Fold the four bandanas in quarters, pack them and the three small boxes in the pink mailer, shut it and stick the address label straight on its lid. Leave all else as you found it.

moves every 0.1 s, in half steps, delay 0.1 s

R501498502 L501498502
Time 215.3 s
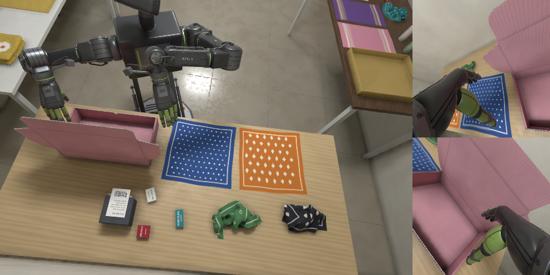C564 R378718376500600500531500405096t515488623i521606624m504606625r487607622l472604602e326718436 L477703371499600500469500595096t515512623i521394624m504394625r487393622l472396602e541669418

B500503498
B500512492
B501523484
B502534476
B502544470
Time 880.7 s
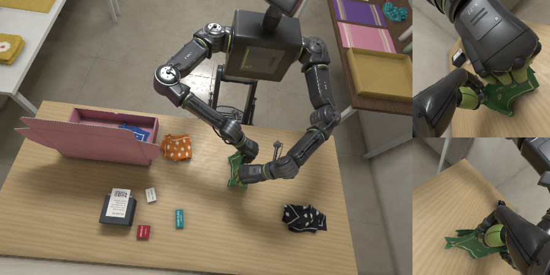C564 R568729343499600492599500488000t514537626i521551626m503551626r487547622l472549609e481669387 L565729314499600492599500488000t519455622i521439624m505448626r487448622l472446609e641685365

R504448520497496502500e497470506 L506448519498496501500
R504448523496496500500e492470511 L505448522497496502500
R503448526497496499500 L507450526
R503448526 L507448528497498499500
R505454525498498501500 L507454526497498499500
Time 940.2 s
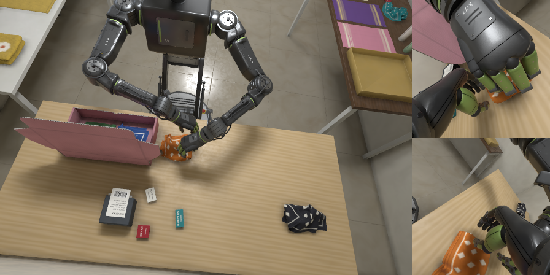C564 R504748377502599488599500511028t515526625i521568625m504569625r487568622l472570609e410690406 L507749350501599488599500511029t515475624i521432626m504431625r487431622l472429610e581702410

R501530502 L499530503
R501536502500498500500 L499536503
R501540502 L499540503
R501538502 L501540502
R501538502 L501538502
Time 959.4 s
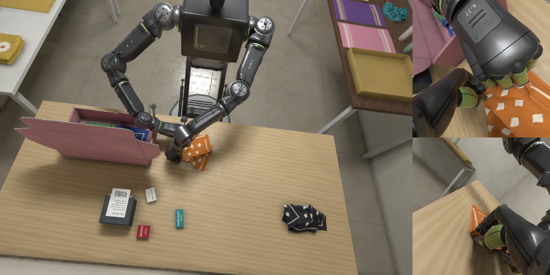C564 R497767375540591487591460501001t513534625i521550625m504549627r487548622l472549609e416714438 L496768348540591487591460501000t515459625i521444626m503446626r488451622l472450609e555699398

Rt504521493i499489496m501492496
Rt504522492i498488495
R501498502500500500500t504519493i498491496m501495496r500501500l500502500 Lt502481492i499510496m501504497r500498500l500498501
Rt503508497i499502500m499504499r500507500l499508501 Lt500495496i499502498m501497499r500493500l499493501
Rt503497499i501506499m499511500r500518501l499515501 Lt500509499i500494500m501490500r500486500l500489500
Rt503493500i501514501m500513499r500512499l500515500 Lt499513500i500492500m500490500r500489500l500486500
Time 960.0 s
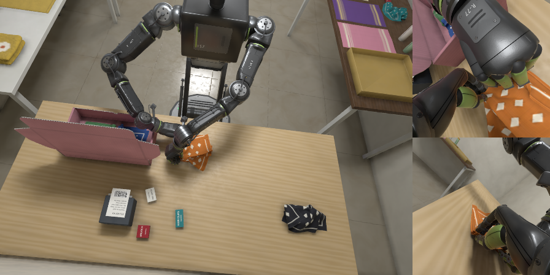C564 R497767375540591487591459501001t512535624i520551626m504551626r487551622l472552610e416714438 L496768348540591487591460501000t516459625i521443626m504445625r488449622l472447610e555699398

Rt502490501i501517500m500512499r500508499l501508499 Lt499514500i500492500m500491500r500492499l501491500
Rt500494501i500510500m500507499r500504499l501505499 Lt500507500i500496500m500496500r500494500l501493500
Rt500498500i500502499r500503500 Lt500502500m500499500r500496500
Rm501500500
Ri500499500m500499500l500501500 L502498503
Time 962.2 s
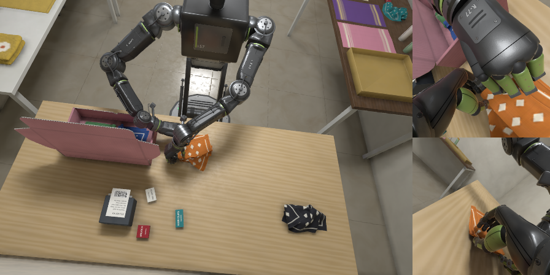C564 R495763375540591487592460501022t515528624i521565625m504565625r487566622l472568609e413711438 L494763348540591487592460501023t515472624i521435625m504434625r488434622l473432609e555697398

R505442502500502512500 L506442503501502511500
R518436499501502518500 L519438501501502518500
R530436500503502521500 L530440500500502521500e572480478
R535438501503504521500 L534440499501502522500e574478482
R536444503500504521500 L537446500503502521500
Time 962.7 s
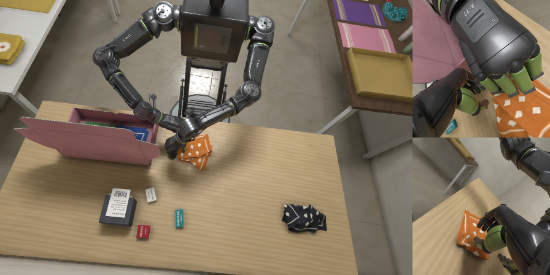C564 R498747375526596487596474499022t515528624i521565625m504565625r487566622l472568609e412698432 L497748348526595486596473500023t515472624i521435625m504434625r488434622l473432609e572691392

R538452502499502519500 L538452499502502520500
R542456502501502518500 L542458497501504518500
R548460501501504518500 L545464495503504517500
R556464501500502516500e540462453 L552468491503502517500
R557470500502502515500 L556472490502500515500
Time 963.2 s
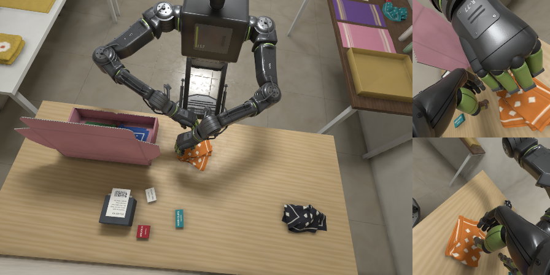C564 R509736375508599487600491497022t515528624i521565625m504565625r487566622l472568609e420688420 L507736346508599487600491497023t515472624i521435625m504434625r488434622l473432609e590692392

R548478501501502513500 L549480489501500513500
R535486501500502509500 L536488494500502509500
R517490502 L516492500
hold
hold
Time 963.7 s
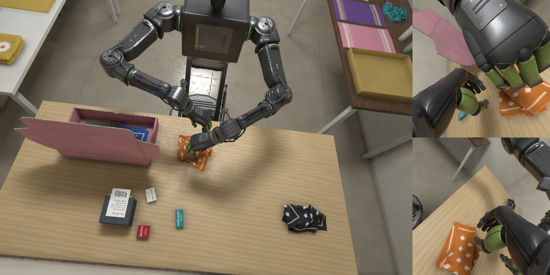C564 R518732375500599488600500495022t515528624i521565625m504565625r487566622l472568609e427684414 L517733344500599487600500496023t515472624i521435625m504434625r488434622l473432609e597693393

hold
hold
L503498501501500502500
B500503500
B500512500
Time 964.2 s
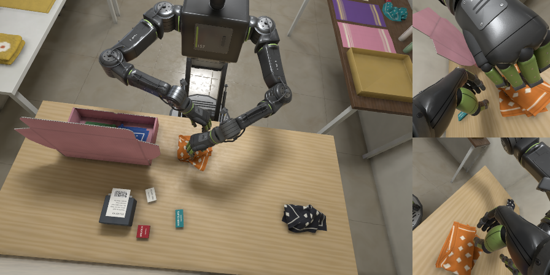C564 R518732375500599488600499496022t515528624i521565625m504565625r487566622l472568609e427684414 L516733344499599488600500496023t515472624i521435625m504434625r488434622l473432609e597693393

B500524500
B501536501
B501546501
B501553501
B501557500
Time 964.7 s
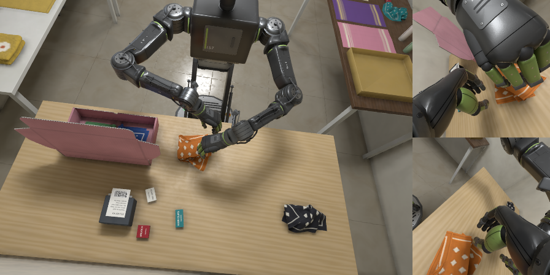C564 R533732374500599488600499496022t515528624i521565625m504565625r487566622l472568609e443684412 L531732343500599488600500496023t515472624i521435625m504434625r488434622l473432609e613694392

B501559500
B501556500
B501550501
B501542501
B501533501
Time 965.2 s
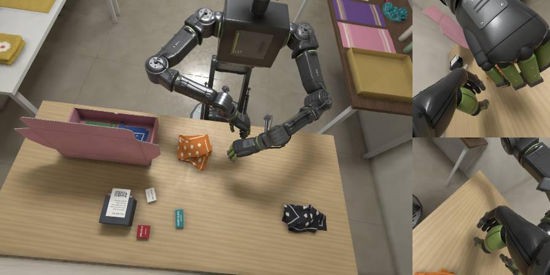C564 R567732370500599488600500496022t515528624i521565625m504565625r487566622l472568609e477684409 L566733339499599488600501496023t515472624i521435625m504434625r488434622l473432609e647693389

B500522500
B500510500
hold
hold
hold
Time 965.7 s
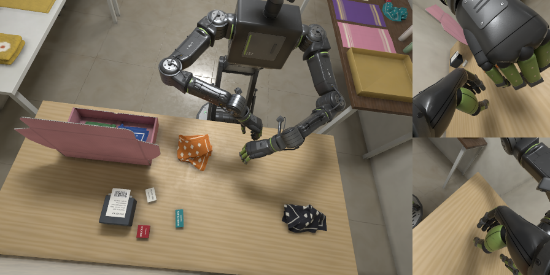C564 R574732370500599488600499496022t515528624i521565625m504565625r487566622l472568609e482684409 L573733339499599488600500496023t515472624i521435625m504434625r488434622l473432609e653693388

hold
hold
hold
hold
hold
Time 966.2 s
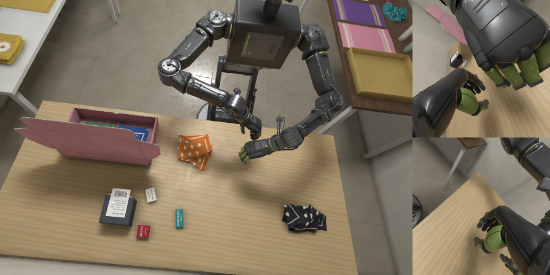C564 R574732370500599488600500496022t515528624i521565625m504565625r487566622l472568609e483684408 L573733338499599488600500496023t515472624i521435625m504434625r488434622l473432609e653693388

R488500502502506499500t500496500i500504500m500504500r500504500l500504500 L511490503502492499500t500504500i500495500m500495500r500495500l500495500
R476502502503512498500 L525482504503484501500t500505500
R465504503504518500500 L538474506505478502500t500504500
R460504502506522499500 L544470510508474502500
R454506500506524499500 L548468508508470502500
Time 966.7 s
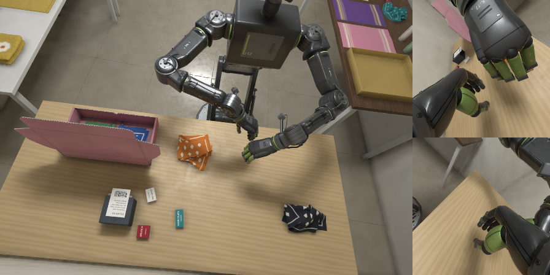C564 R568733370499600491599499485030t515524624i521569625m504569625r487570622l472571609e477685413 L579729339500600491600501509032t515476624i521430625m504430625r487429622l473427609e661692390

R457506501508522498500 L545472507507470501500
R459506500508524498500 L542474506507470501500
R462506498506524499500 L541474504508470502500
R470508499504522500500 L537478505509472504500
R472508499504522500500 L537480505510474506500
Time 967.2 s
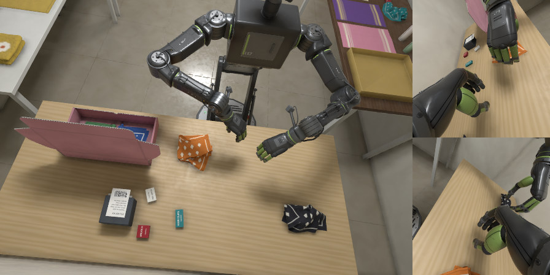C564 R557735369500600498593499464030t515524624i521569625m504569625r487570622l472571609e470685419 L590722341500600499593501537032t515477624i521430625m504429625r487429622l473427609e672689394

R476508497504520500500 L535482506511478512500
R478508498502518499500e487496514 L534484504512480518500
R478508498500516500500 L533486502513482520500
R478508498498516501500 L534486504513482520500
R478510498498516501500 L532486505513482520500e530504520
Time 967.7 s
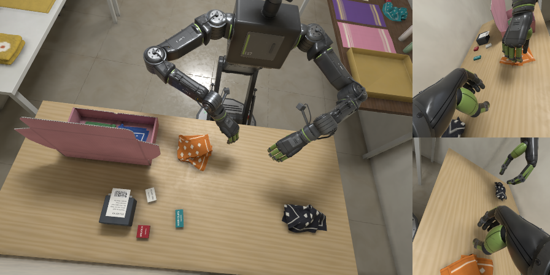C564 R550738368500600500585500448030t515524624i521569625m504569625r487570622l472571609e466685424 L599717342485598509583508556032t515477624i521430625m504429625r487429622l473427609e682691400

R478510498500516500500 L531486503515482519500e531502524
R480510497500518500500 L531486503513480520500
R479510496500518500500 L531488503514480522500
R481508495500516500500 L530490504514482522500
R481508495498516501500 L530488504513482520500
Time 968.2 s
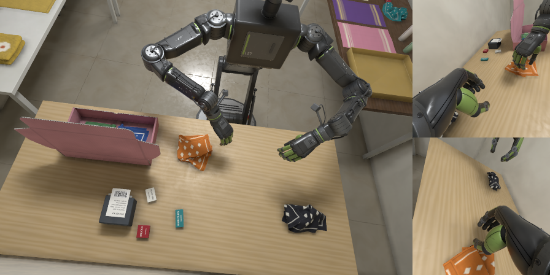C564 R544741367501600500575500434030t515524624i521569625m504569625r487570622l472571609e464686427 L607714343463592517569515571032t515477624i521430625m504429625r487429622l473427609e690693407

R482510496498518501500 L529488502515482519500
R484512495500518500500 L527490503515482519500
R484512495500516500500 L525492504513480520500
R484510495500516500500 L526492506513480520500
R485510494500518500500 L525492504513482520500
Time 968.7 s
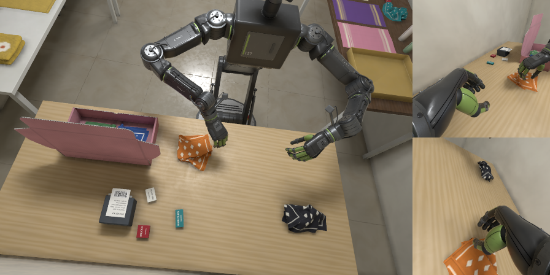C564 R540744365500600500564500423030t515524624i521569625m504569625r487570622l472571609e463688429 L614711343444580520552516584032t515477624i521430625m504429625r487429622l473427609e697695415

R487512493498518501500 L523492503513482520500
R487514493498516501500 L521494504513482520500
R487512493500516500500 L521494504513482520500
R489512492500518500500e503502496 L518494504513482520500
R491512491500516500500 L516496505513482520500
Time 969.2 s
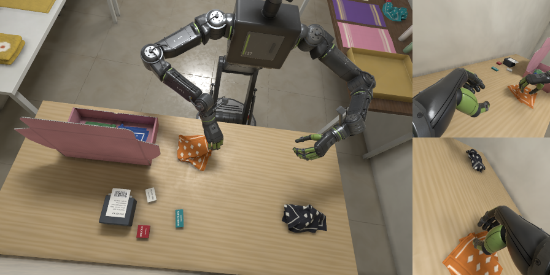C564 R536748362500600500550500414030t515524624i521569625m504569625r487570622l472571609e463689430 L620709344426565518533512594032t515477624i521430625m504429625r487429622l473427609e702696422

R492514490498516501500 L516498505513480520500
R493516492498518501500 L514498504513480520500
R495514491500518500500 L512498505513482520500
R495512491500516500500 L511498503513482520500
R498510492500512500500 L506500503511486517500
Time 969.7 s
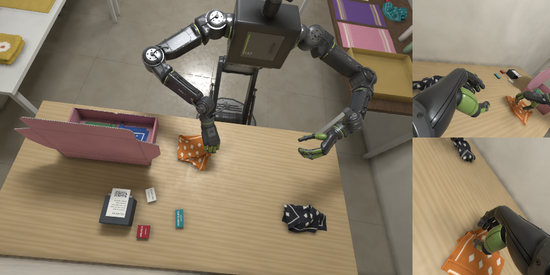C564 R534752360500600500537500407030t515524624i521569625m504569625r487570622l472571609e464692428 L623708344414549511516505599032t515477624i521430625m504429625r487429622l473427609e706696428

R497506495500508500500 L504500503509490511500
R499502498500504500500
hold
hold
hold
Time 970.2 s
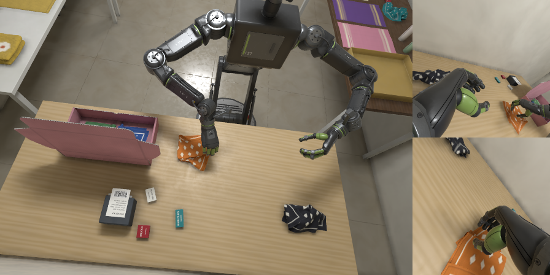C564 R534754358500600500530500405030t515524624i521569625m504569625r487570622l472571609e465693427 L624708344409541507508500600032t515477624i521430625m504429625r487429622l473427609e707696430

hold
R499498503
R497498504 L497498502
L495498503
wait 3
R498506501t500498500i500502500m500502500r500502500l500502500
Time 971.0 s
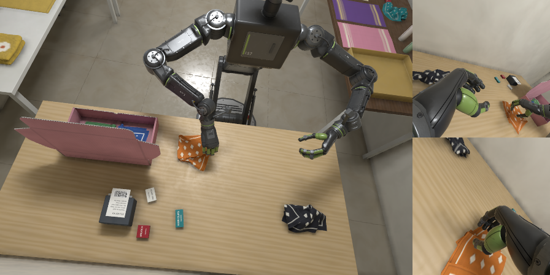C564 R534754358500600500530500405030t515524624i521569625m504569625r487570622l472571609e465693427 L623708344409541507508500600032t515477624i521430625m504429625r487429622l473427609e707696430

R497514502
R497522502l500502500
R496526500
R496528500
R496528500
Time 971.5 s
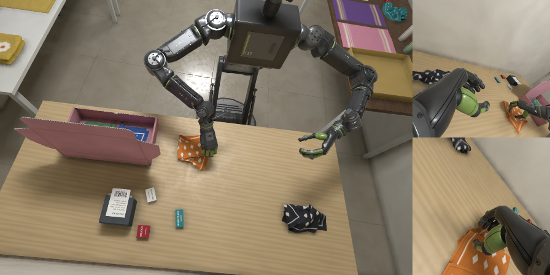C564 R533761358500600501530500405034t515522624i521571625m504571625r487572622l472574609e466696428 L623708344409541507508500600032t515477624i521430625m504429625r487429622l473427609e707696430

R496528500
R497528502498500501500
R498522501
R498514501
R498506501
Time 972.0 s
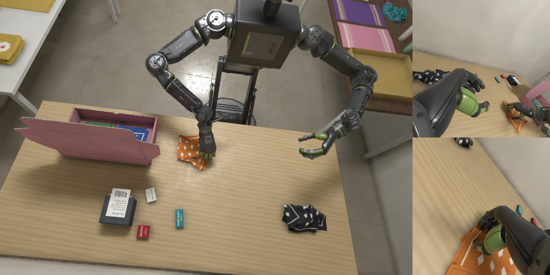C564 R532767358500600500530500405034t515522624i521571625m504571625r487572622l472574609e467699428 L623708344409541507508500600032t515477624i521430625m504429625r487429622l473427609e707696430

hold
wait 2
Rt500504500i500495500m500495500r500494500l500495500
hold
Rt500504500i500495500m500495500r500494500l500495500
Rt500503500i500495500m500495500r500494500l500495500
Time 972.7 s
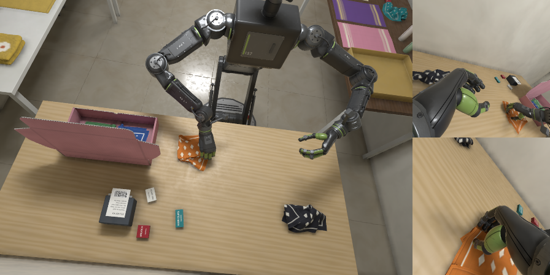C564 R532768358500600500530500405026t515526624i521567625m504567625r487566622l472569609e467700428 L623708344409541507508500600032t515477624i521430625m504429625r487429622l473427609e707696430

Rt500503500i500495500m500495500r500494500l500495500
Rt500503500i500495500m500495500r500494500l500495500
Rt500503500i500495500m500495500r500494500l500494500
Rt500504500i500495500m500495500r500494500l500494500
Ri500495500m500495500r500494500l500494500
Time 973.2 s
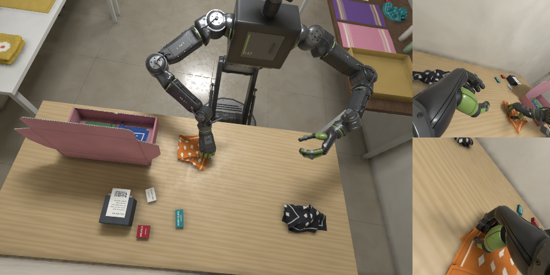C564 R532768358500600500530500405015t515530624i521560625m504559626r487558622l472561609e467700428 L623708344409541507508500600032t515477624i521430625m504429625r487429622l473427609e707696430

Rt500504500i500495500m500494500r500494500l500494500
Rt499504500i500495500m500494500r500494499l500494500
Ri500494500m500494500r500494499l501494500
Rt500504500i500494499m500494499l501494500
Rt500505500i500494498m500495499
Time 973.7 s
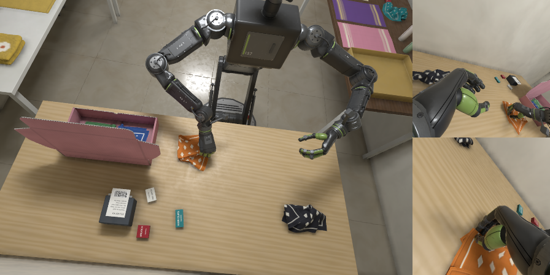C564 R532768358500600500530500405002t515535624i521552626m504551626r487548621l472552610e467700428 L623708344409541507508500600032t515477624i521430625m504429625r487429622l473427609e707696430

hold
Rt500507500
Rt500506498i499498499m501498499
Rt501513496i499494498m501496498
Rt502519493i499490497m501494498
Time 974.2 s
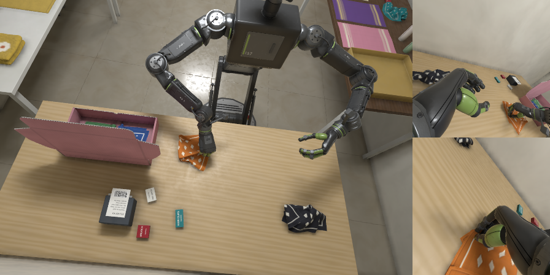C564 R532768358500600500530500405000t515537625i521551625m504548625r487547621l473549609e467699428 L623708344409541507508500600032t515477624i521430625m504429625r487429622l473427609e707696430

Rt502520492i499489496m501494497
Rt502519493
Rt502519493
Rm500494497
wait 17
R499492503
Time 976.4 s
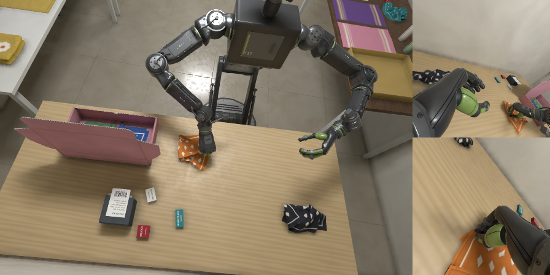C564 R532768358500600500530500405000t515538625i522550626m504548626r487547621l473549609e467699428 L623708344409541507508500600032t515477624i521430625m504429625r487429622l473427609e707696430

R499484503500502500500e498488497
R497476504
R497472504500502500500
R497470504500502500500
R497470504500502500500
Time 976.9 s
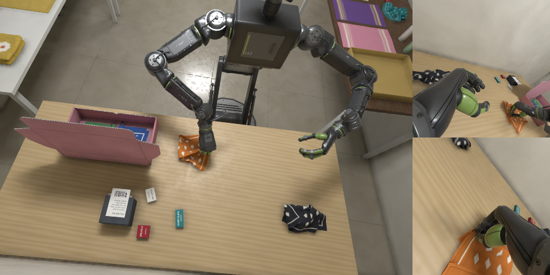C564 R532762358500600500529500404000t515538625i522550625m504547626r487547621l473549609e466696428 L623708344409541507508500600032t515477624i521430625m504429625r487429622l473427609e707696430

R497472504500502500500
R499472503499502498500
R499476503499502498500
R499482503500502500500
hold
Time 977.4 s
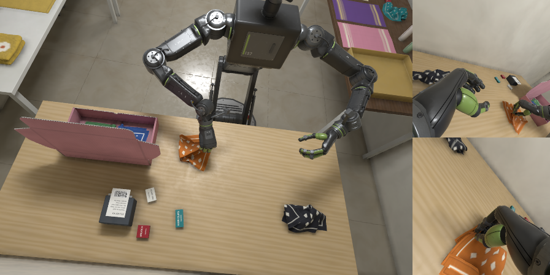C564 R532756359500600500527500404000t515538625i522550625m504547626r487547621l473549609e465694429 L623708344409541507508500600032t515477624i521430625m504429625r487429622l473427609e707696430

hold
hold
R498498501
R497490502
R495478503499502498500
R492462502497504499500
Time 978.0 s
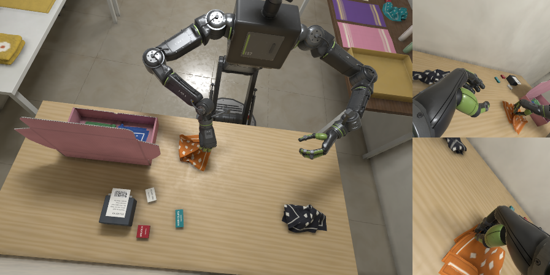C564 R531754359501600500527499404000t515538625i522550625m504547626r487547621l473549609e464693429 L623708344409541507508500600032t515477624i521430625m504429625r487429622l473427609e707696430

R492450502497504499500
R493444504497502499500
R492440502496504500500e491472505
R495442503497504499500
R495442503497504499500
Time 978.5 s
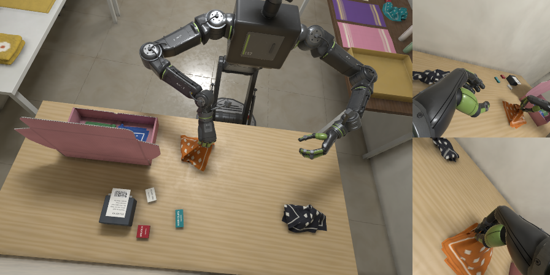C564 R529739359501600496523496403000t515538625i522550625m504547626r487547621l473549609e462687431 L623708344409541507508500600032t515477624i521430625m504429625r487429622l473427609e707697430

R497442504496504497500
R497442502496504497500
R497444504497502499500
R499444503496502500500
R499444503496504500500
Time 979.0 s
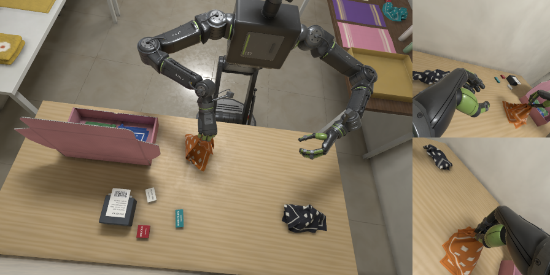C564 R529724359502600493520493402000t515538625i522550625m504547626r487547621l473549609e460682432 L623708344409541507508500600032t515477624i521430625m504429625r487429622l473427609e707697430

R501444502497504499500
R503446501496504497500e503474494
R504446500495504498500
R508444502496504500500
R513444499496504500500
